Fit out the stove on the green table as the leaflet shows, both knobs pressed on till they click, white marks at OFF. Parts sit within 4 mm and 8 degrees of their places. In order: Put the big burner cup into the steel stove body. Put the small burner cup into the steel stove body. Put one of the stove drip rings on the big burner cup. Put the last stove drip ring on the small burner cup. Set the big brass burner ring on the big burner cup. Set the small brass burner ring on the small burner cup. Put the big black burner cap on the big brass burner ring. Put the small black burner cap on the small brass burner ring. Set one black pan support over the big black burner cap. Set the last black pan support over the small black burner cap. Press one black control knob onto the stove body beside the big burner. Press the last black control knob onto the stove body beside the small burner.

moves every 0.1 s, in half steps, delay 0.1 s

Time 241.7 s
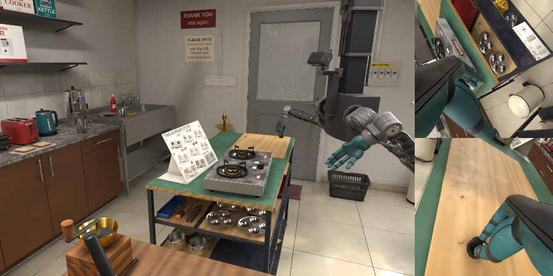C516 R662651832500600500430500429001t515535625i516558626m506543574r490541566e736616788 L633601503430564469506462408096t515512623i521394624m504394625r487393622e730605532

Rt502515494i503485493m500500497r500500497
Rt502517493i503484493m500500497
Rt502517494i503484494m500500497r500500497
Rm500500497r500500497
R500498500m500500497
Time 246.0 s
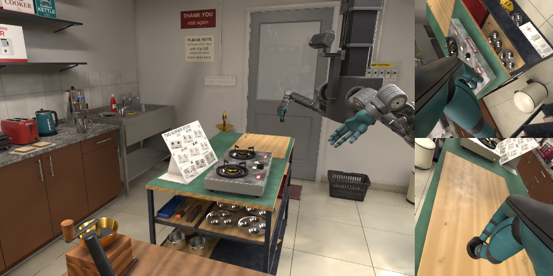C516 R661616830500600500430500428000t515536624i516557625m507545563r490543556e736590789 L633577503430564469506462408096t515512623i521394624m504394625r487393622e730580532

R468490427499494502500e511506490
R459490413499494502500e507514488
R459490404500494500500e502514490
R455490402500494500500e499510493
R455490402497494501500e492508499
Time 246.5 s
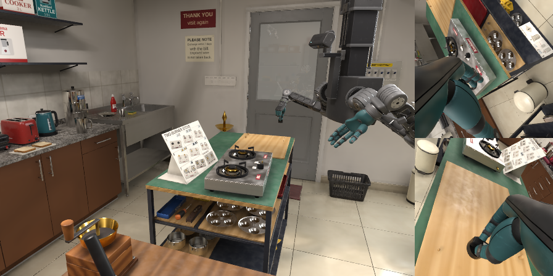C516 R653614811500600501433501425000t515536624i516557625m507545563r490543556e738592787 L633577503430564469506461408096t515512623i521394624m504394625r487393622e730580532

R453492403497494501500e488506503
R453494403499494502500e480508506
R453494403500494500500e472514505
R453496403498494499500
R450496404499494502500
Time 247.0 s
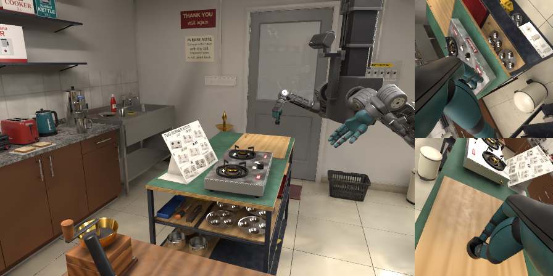C516 R640612785500600501438501422000t515536624i516557625m507545563r490543556e734594788 L633576503430564469506461408096t515512623i521394624m504394625r487393622e730580532

R450498404499492502500
R450498404499492502500
R450500404497494501500
R450500404497494501500e437468536
R451500402499494502500
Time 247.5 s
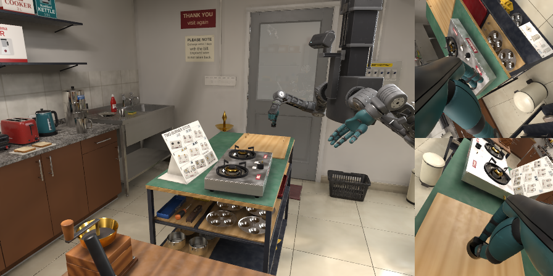C516 R625611757500600500443500418000t515536624i516557625m507545563r490543556e717589797 L633576503430564469506461408096t515512623i521394624m504394625r487393622e730580532

R453500403499494502500
R454502404499494502500
R462502421499494502500
R472502440
R477502448497498501500e444492498
